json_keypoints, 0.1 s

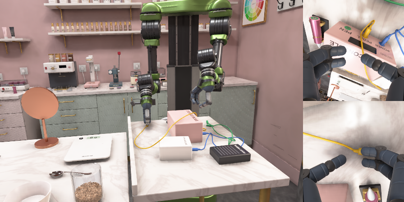R 491 -227 19, 7 1 -100, -99 -13 -7, 25, tips 0 -21 129, 12 21 132, -12 21 131. L 562 23 133, -9 -31 -94, 88 41 -22, 24, tips 0 21 129, 12 -20 130, -12 -20 130. Base. Camera 1537 -113 401, -97 -8 -24, -8 100 -3
{"right": {"points": [483.3, -228.1, 138.7, 513.5, -223.8, 20.5, 468.9, -229.5, 17.5], "thumb": [0.0, -21.1, 129.4], "index": [11.5, 20.9, 131.8], "middle": [-11.5, 21.3, 131.3]}, "left": {"points": [573.3, 60.8, 246.5, 581.7, 32.3, 128.1, 542.6, 13.9, 138.0], "thumb": [0.0, 21.1, 129.2], "index": [11.5, -20.3, 130.4], "middle": [-11.5, -20.3, 130.3]}, "base": [0.0, 0.0, 0.000]}

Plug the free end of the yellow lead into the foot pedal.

{"right": {"points": [483.1, -228.6, 145.4, 512.8, -224.4, 27.2, 469.1, -230.0, 24.2], "thumb": [0.0, -21.9, 129.6], "index": [11.5, 20.2, 131.2], "middle": [-11.5, 20.2, 131.1]}, "left": {"points": [545.6, 71.0, 240.3, 564.0, 22.9, 129.7, 532.5, -4.1, 145.0], "thumb": [0.0, 21.4, 129.2], "middle": [-11.5, -20.2, 130.4]}, "base": [0.0, -0.1, 0.000]}
